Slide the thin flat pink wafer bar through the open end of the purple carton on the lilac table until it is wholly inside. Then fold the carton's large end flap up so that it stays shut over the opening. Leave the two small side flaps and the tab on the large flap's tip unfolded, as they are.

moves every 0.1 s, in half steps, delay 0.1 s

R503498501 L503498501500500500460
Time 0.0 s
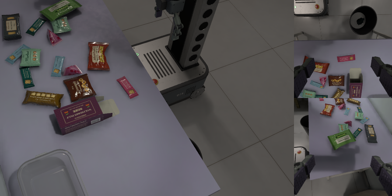C556 R421693595510561422404487477106e493647661 L534696457500600500546500411106e611611462

L497500499495508503460
L488506497488522508460
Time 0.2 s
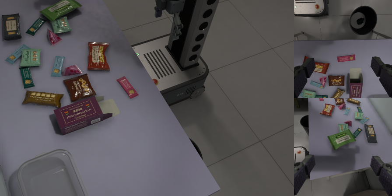C556 R421693595510561422404487477106e493647661 L534696457500600500545500411105e611612463

L479512497483534510500
L473516495477540513464
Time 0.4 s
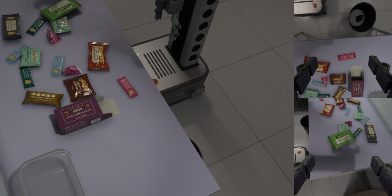C556 R421693595510561422404487477106e493647661 L533696457498600497539498408093e611613463

L468518493475540512500
L465518492472538511500
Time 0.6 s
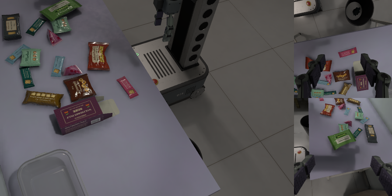C556 R421693595510561422404487477106e493647661 L530698456494599491528493404065e612620466

L461522492469536508500
L456524492465536506500
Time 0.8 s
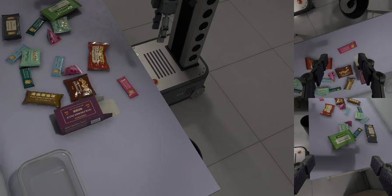C556 R421693595510561422404487477106e493647661 L527700455489598484518486403063e613628471

L454526491463534502500
L448528489462530496500
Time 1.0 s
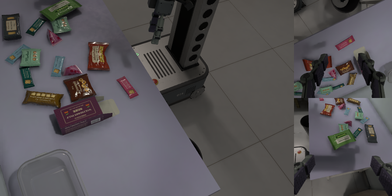C556 R421693595510561422404487477106e493647661 L523702454485596476508477403063e612638479

L448530489463526487500
L449532491465524477500
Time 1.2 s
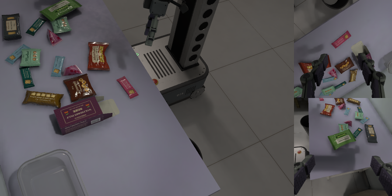C556 R421693595510561422404487477106e493647661 L519705453484593467499467406063e609649489

L454530493469522468500
L457526494476522463500
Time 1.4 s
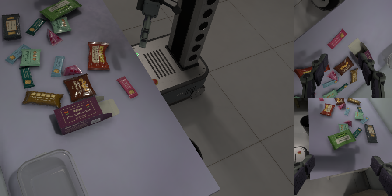C556 R421693595510561422404487477106e493647661 L513708452489590457487456411063e595662506

L463522493481520460500
L468518493483520459500
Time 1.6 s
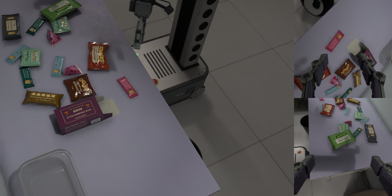C556 R421693595510561422404487477106e493647661 L510710451497588453477453415063e586665512

L473518495486520458500
L474516497488522457500
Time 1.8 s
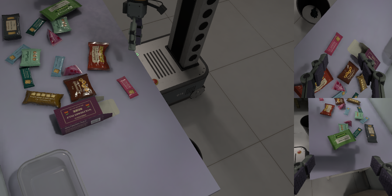C556 R421693595510561422404487477106e493647661 L508711451503586450469453418063e582666514

L476514496492522455500
L479512497493522457500
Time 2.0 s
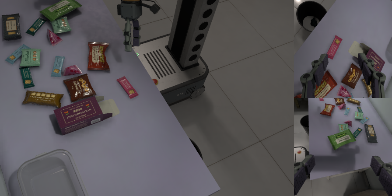C556 R421693595510561422404487477106e493647661 L505713451512583446455456422063e571666518

L482510495494520456500
L485510496494520456500
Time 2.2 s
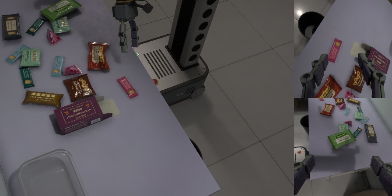C556 R421693595510561422404487477106e493647661 L504714450518581444447460425063e567666519

L484510494496520455500
L485510496499522456500
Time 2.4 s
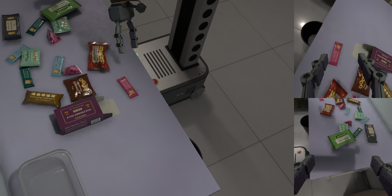C556 R421693595510561422404487477106e493647661 L502715450527576441436468430063e559665520

L485508496499522456500
L488506497500520458500
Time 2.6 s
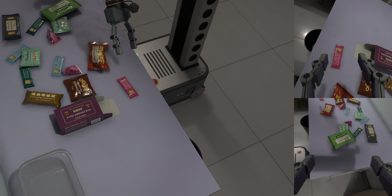C556 R421693595510561422404487477106e493647661 L501716450531573440430475433063e557664520

L488506497500520458500
L489506496502520457500
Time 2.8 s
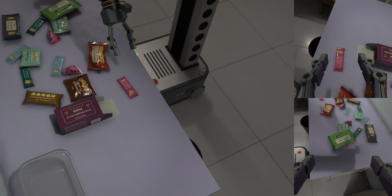C556 R421693595510561422404487477106e493647661 L499717449537569437423484438063e552663519

L492504497501516466500
L496502497501510479500
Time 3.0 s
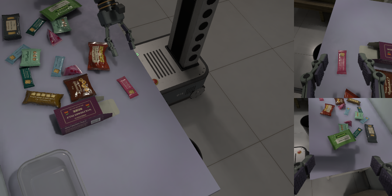C556 R421693595510561422404487477106e493647661 L498717449542564435419495442063e548661518

hold
hold
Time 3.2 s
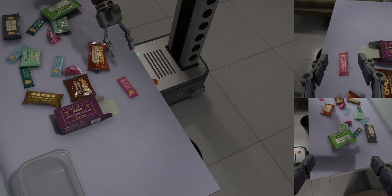C556 R421693595510561422404487477106e493647661 L497718449544562434417500444063e545659518

L504498500
hold
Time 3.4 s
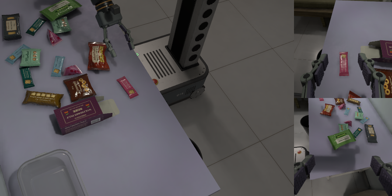C556 R421693595510561422404487477106e493647661 L498718449544561434417500445063e545659518

R502498499 L503500501
R502506499e497510495 L502508499e496506497
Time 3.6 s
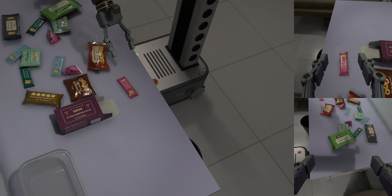C556 R421693595510561422404487477106e493647661 L498718449544562434417500445063e545659518

R502522499e498526496 L502522499e496522497
R504540498e498542496 L502540499e496538497
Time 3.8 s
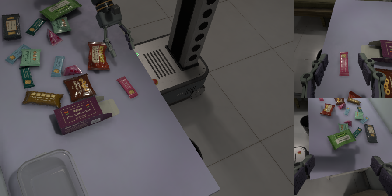C556 R421695595510561422404487477106e493648661 L498719449544562434417500445063e544661518

R504554498e499554494 L502556499e494548496
R502564499e497560490 L502564499e493550495
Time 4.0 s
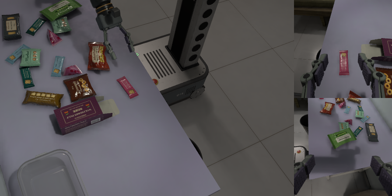C556 R421698595510561422404487477106e493650661 L498722449544562434417500445063e544662518

R503560501e498558492 L504560498e494552496
R503554501e497556495 L504554500e496552497
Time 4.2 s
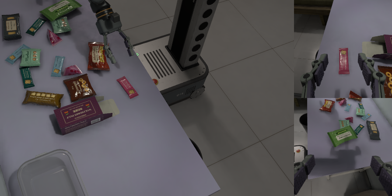C556 R421704595510561422404487477106e493655660 L497728449544562434417500445063e544667517

R504550500e498554496 L504550500e497550499
R504546500e498552496 L503548501e497550499
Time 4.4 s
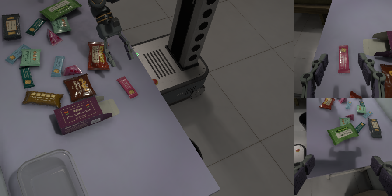C556 R421708595510561422404487477106e493660660 L498733449544561434417500445063e544671517

R504548498e498554496 L503550501e496550497
R502548499e498554496 L502550499e496550497
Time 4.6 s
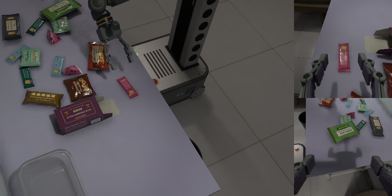C556 R421713595510561422404487477106e493664660 L498737449544562434417500445063e544676517

R502546499e497552499 L502548499e497552499
R502536499e497548504 L502536499e500552500
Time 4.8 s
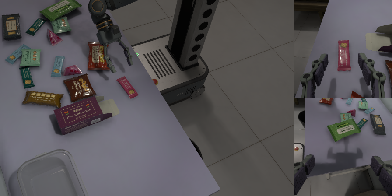C556 R421717595510561422404487477106e493668660 L498741449544562434417500445063e544680517

hold
hold
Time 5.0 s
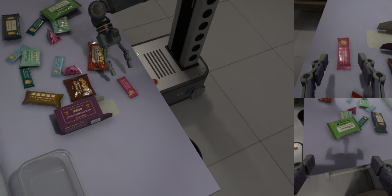C556 R421720595510561422404487477106e493673660 L498745449544562434417500444063e544685517

hold
hold
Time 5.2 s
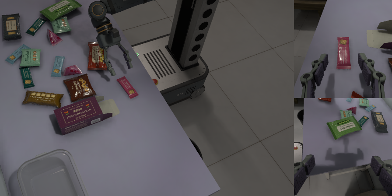C556 R421721595510561422404487477106e493674661 L497745449544562434417500445063e545687518

hold
hold
L505520493500500500490
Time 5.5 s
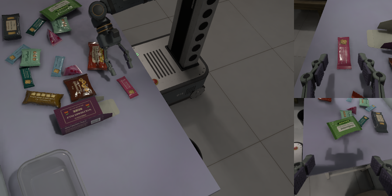C556 R421721595510561422404487477106e493674661 L498745449544562434417500445063e544687518

L507540488
L509554487
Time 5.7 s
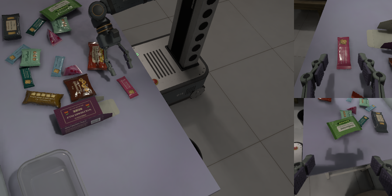C556 R421721595510561422404487477106e493674661 L498745449544562434417500445063e544687517

L506554490500498500500
L504542494
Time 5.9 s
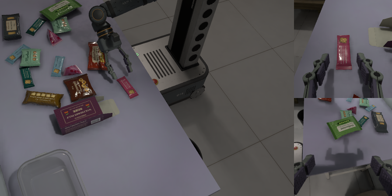C556 R421721595510561422404487477106e493674661 L498750448544561434417500444053e543686515

L503528496
L502514499
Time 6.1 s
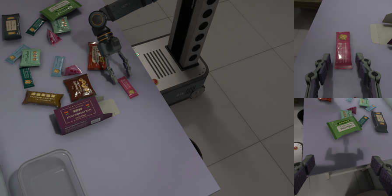C556 R421721595510561422404487477106e493674661 L498755447545561435417500444053e539683513

hold
hold
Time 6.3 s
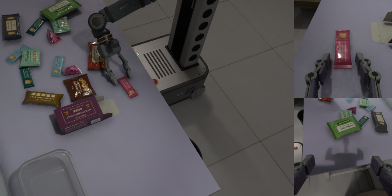C556 R421721595510561422404487477106e493674661 L498756447545561434417500444053e539683513

hold
hold
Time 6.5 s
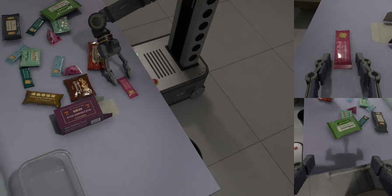C556 R421721595510561422404487477106e493674661 L498756447545561434417500444053e539683512

L504502500503500501490
L504498500503500501490
L503498501503500501490
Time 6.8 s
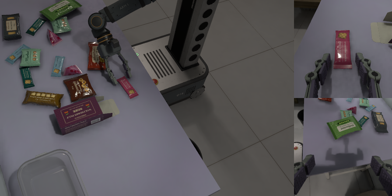C556 R421721595510561422404487477106e493674661 L498756447545561434417500444053e539683513

hold
L504500500500500500491
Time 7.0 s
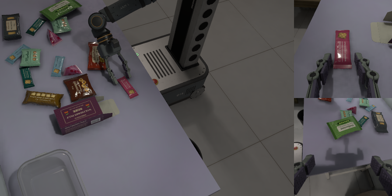C556 R421721595510561422404487477106e493674661 L498755447544561435417500444042e540683513

hold
L504500500
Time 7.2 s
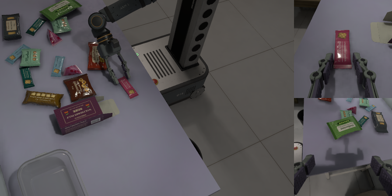C556 R421721595510561422404487477106e493674661 L498755447544561435417500444038e539683513

L504498500
L504492500
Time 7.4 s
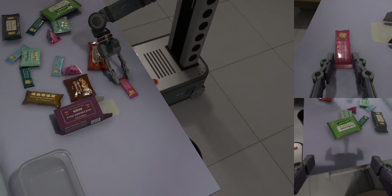C556 R421721595510561422404487477106e493674661 L498755447545561434417500444037e539683513

L504482500501502502500
L502468499497502508500
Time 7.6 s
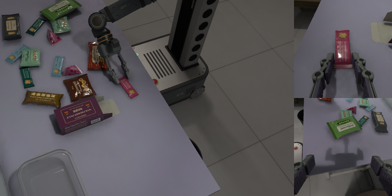C556 R421721595510561422404487477106e493674661 L498755447545561435417500444037e541684514

L500458500492504515500
L502460499483508524500
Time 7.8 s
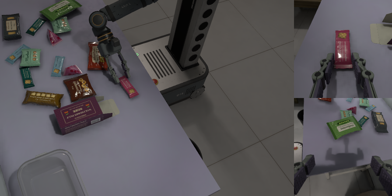C556 R421721595510561422404487477106e493674661 L498753447543562434417499444037e542685514

L501468497477510531500
L501472497473514535500
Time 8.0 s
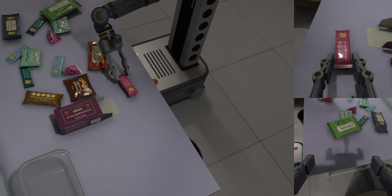C556 R421721595510561422404487477106e493674661 L498749447537561430416489447037e550689519

L500474496473516535500
L498472496472520534500
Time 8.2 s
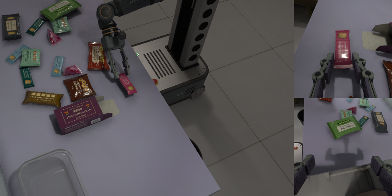C556 R421721595510561422404487477106e493674661 L498747446527559424416476451037e555691523

L500470496472522534500
L499468494470526530500
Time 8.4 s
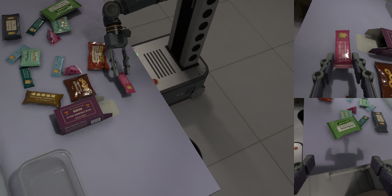C556 R421721595510561422404487477106e493674661 L498745446520556420416467456037e558692525

L503468492469528528500
L503468488469532524500
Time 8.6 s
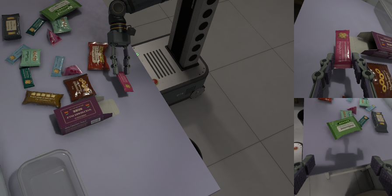C556 R421721595510561422404487477106e493674661 L498743446509551414417456465037e564693528

L504470485471534518500
L504476480472538511500
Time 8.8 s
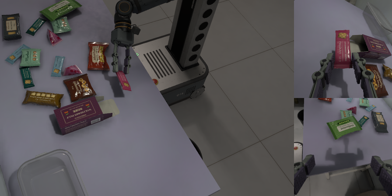C556 R421721595510561422404487477106e493674661 L498739445495541409418446480037e572694531

L505480478472540507500
L508486474474542501500
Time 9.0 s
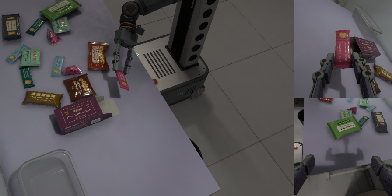C556 R421721595510561422404487477106e493674661 L498737443484533407419442494037e578694530

L508490474477542498500
L508494476480542494500
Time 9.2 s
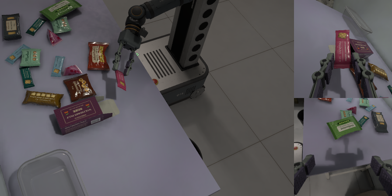C556 R421721595510561422404487477106e493674661 L498736442475527407419442505037e581694529

L507496477480542490500
L507498477482542486500
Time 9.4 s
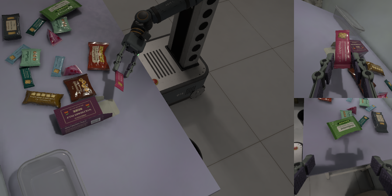C556 R421721595510561422404487477106e493674661 L498736439464522409419444518037e586694526

L507500477483544484500
L507504479487544482500
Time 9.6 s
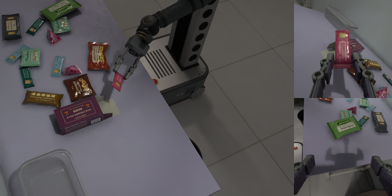C556 R421721595510561422404487477106e493674660 L499736438454519413420448531037e591693522

L508504480487542482500
L508504480490540478500
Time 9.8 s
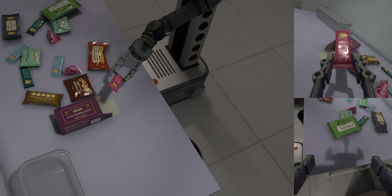C556 R421721595510561422404487477106e493674660 L499736435442518421424455546037e598691515

L508504480489540477500
L508504480490540474500
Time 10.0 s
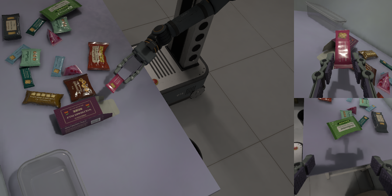C556 R421721595510561422404487477106e493674660 L500736434436518426426460554037e599690513

L510506480491540473500
L509504478494538469500
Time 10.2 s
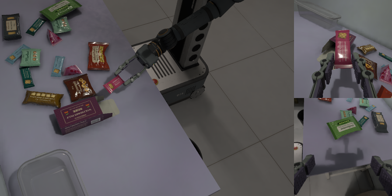C556 R421721595510561422404487477106e493674660 L500737432429521433430467564037e603687508

L509504478496536469500
R503498501 L509504478495534467500
